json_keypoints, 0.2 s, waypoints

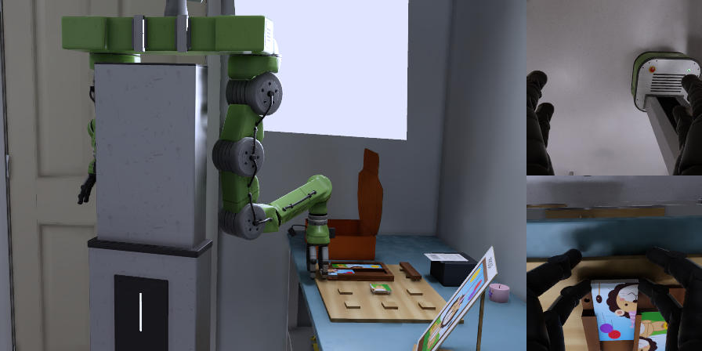R 315 -350 30, 2 -2 -100, 96 27 1, 62, tips 18 -39 147, 18 39 147, -18 31 149, -18 -31 149. L 355 393 187, 0 0 -100, 0 -100 0, 126, tips 18 74 147, 18 -74 147, -18 -74 147, -18 74 147. Base. Camera -1335 -558 560, 96 22 -14, 23 -97 3
{"right": {"points": [312.9, -347.8, 150.4, 275.3, -361.3, 30.0, 354.7, -339.3, 30.9], "thumb": [18.4, -39.0, 146.7], "index": [18.4, 39.4, 146.9], "middle": [-18.4, 31.4, 148.7], "ring": [-18.4, -31.4, 148.6]}, "left": {"points": [354.9, 393.2, 307.2, 354.7, 320.3, 187.1, 354.9, 466.4, 187.3], "thumb": [18.4, 74.0, 146.6], "index": [18.4, -74.1, 146.5], "middle": [-18.4, -74.1, 146.5], "ring": [-18.4, 74.1, 146.5]}, "base": [0.0, 0.0, 0.000]}

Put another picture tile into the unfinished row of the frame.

{"right": {"points": [313.5, -349.0, 149.5, 276.1, -362.6, 29.1, 355.1, -340.7, 30.0], "thumb": [18.4, -39.7, 146.7], "index": [18.4, 39.9, 146.9], "middle": [-18.4, 15.7, 145.7], "ring": [-18.4, -13.9, 145.1]}, "left": {"points": [354.9, 393.3, 307.1, 354.8, 320.4, 187.0, 355.0, 466.5, 187.2]}, "base": [0.1, -0.1, 0.000]}
